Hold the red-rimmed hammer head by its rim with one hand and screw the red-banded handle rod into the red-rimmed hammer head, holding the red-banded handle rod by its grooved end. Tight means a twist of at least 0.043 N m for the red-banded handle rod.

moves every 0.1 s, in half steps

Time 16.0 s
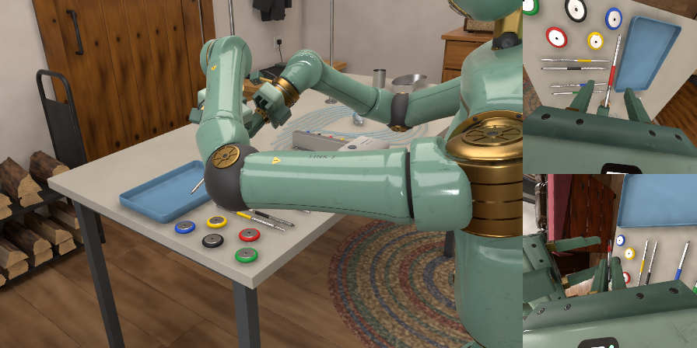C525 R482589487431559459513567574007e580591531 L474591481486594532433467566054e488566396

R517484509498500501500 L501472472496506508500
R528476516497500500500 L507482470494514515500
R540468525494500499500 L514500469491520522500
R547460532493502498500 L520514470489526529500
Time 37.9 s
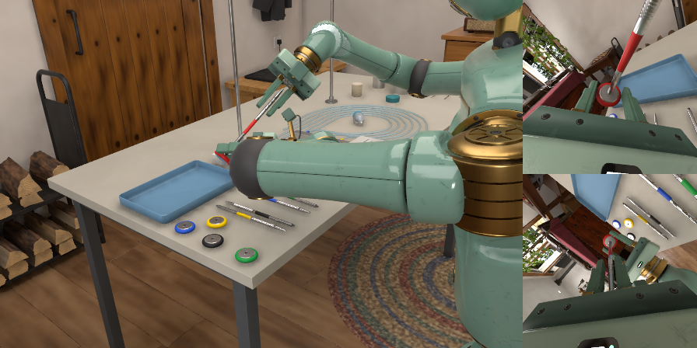C525 R496576499434559454568573495018e595574544 L473595487404505529523576561044e495568408

R502498499573436549500
R502498499573434549500
R500498500575434551500
R502500499556450537500
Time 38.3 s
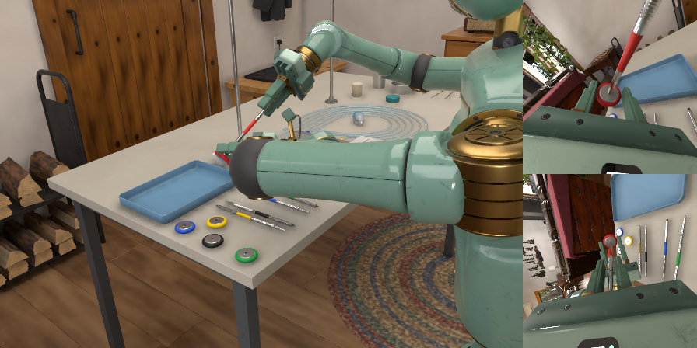C525 R496577499434559454524575561018e596571546 L473595486404505529523576561044e495568408

R502498499526478518500
hold
hold
R502498499500500500482
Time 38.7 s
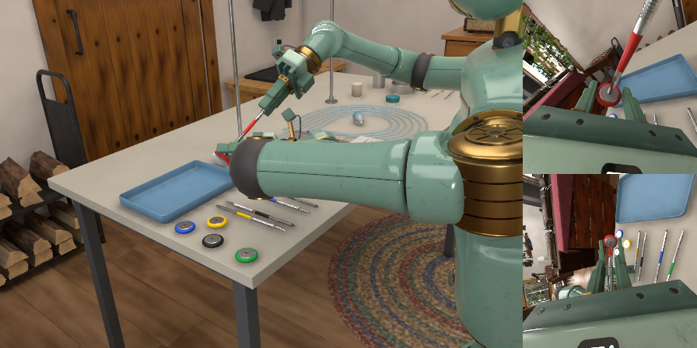C525 R496576499434559454517572567018e596570546 L473595486404505529523576561044e495568408

hold
hold
R502498499
R502498499495504496500
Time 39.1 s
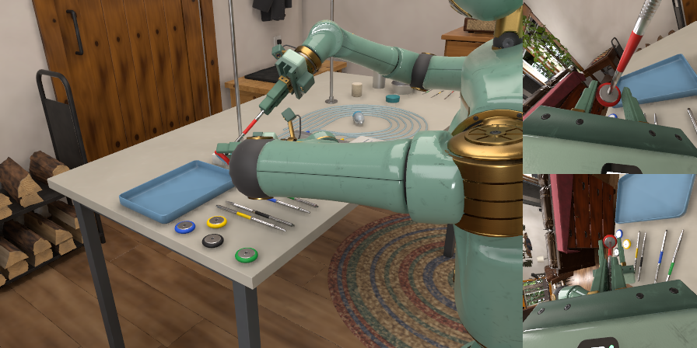C525 R496576499434559454518572567007e596570546 L473595486404505529523576561044e495568408

R502498499469526479500
R502498499441552460500
R502498499428562452500e494520495
R502498499428564452500
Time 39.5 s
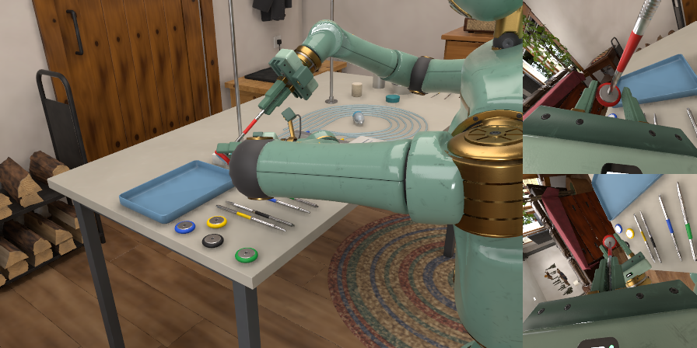C525 R496577499434559454559579518007e595572545 L473595486404506529523576561044e495568408

R502500499427564451500
R502498499425564452500
R502498499427564451500
R500498497427564451500
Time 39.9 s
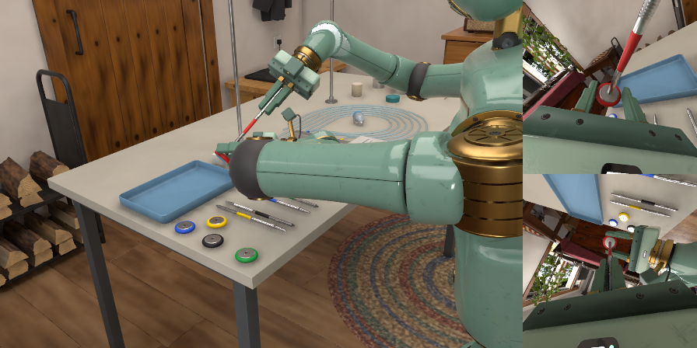C525 R496577499434559454574542447007e594576544 L473594486404506529523576561044e495568408

R500498497427564451500
R502498499427564451500
R502498499427564451500
R502498499427566451500e490524487
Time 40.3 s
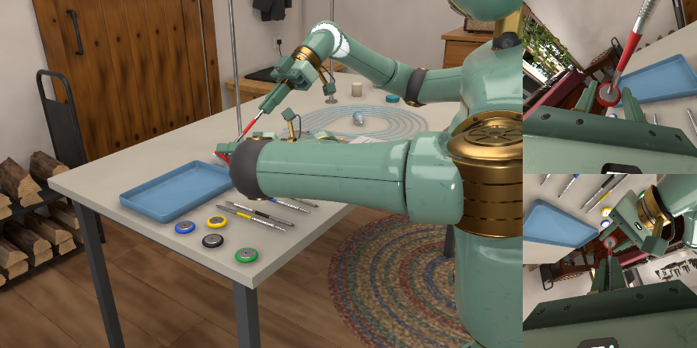C525 R496577499434559454541477412007e592579542 L473595486404506529523576561044e495568408

R502498499427566451500
R500498497427564451500
R500500500428564452500
R502498499427564451500
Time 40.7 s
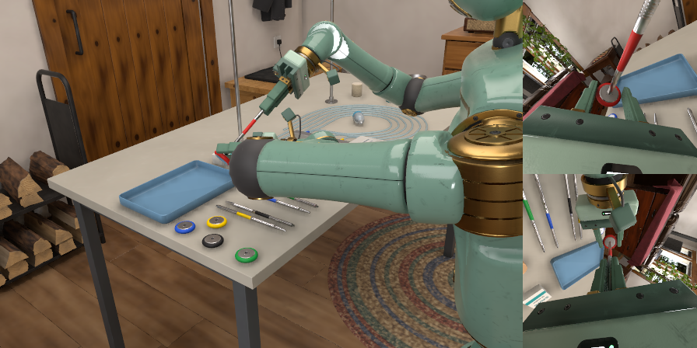C525 R496577499434559454480427435007e590584540 L473595487404506529523576561044e495568408

R502498499427564451500
R500498497427564451500
R500500497427564451500
R502500499427564451500e484526479
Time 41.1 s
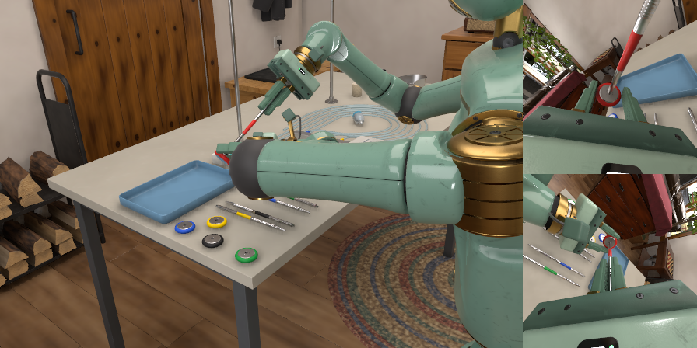C525 R496576499434559454433426501007e588588537 L473595486404505529523576561044e495568408

R502500499427564451500
R502500499427564451500
R502500499428564449500
R502500499427564448500
